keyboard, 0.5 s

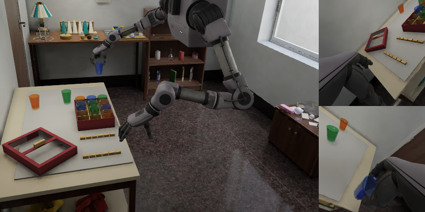R -382 696 1990, 0 100 1, -98 0 -18, 48, tips 15 14 124, 23 76 125, 5 77 125, -12 41 57, -27 39 53. L -55 669 1041, 0 100 0, 100 0 3, 96, tips 15 12 123, 26 -105 124, 5 -106 125, -16 -106 122, -40 -102 103. Base. Camera 862, 3 45 89, 100 -6 0

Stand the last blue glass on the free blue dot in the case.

R> d30 r11 s113 q11 x15 thumb -1 0 0 middle 0 1 1 little 0 1 -2
